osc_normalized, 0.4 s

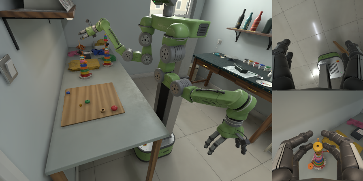R 576 -469 411, 74 -51 -43, -57 -82 0, 18, tips 18 -18 145, 18 16 145, -18 20 146, -18 -20 146. L 29 659 124, -2 19 -98, 93 -36 -9, 126, tips 18 74 147, 18 -74 147, -18 -74 147, -18 74 147. Base. Camera 556 833 664, -31 -77 -56, -94 35 4

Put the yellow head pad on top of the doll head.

[0.184, -0.133, -0.030, 0.000, 0.000, 0.000, 0.73, 0.000, 0.000, 0.000, 0.000, 0.000, 0.000, 0.000, 0.000, 0.000, 0.000, 0.000, 0.000, 0.001, 0.000, 0.000, 0.000, 0.000, 0.000, -1.00, 0.000, 0.000, 0.000, 0.000, 0.000, 0.000, 0.000, 0.000, 0.000, 0.000, 0.000, 0.000, 0.000, 0.000, 0.000]
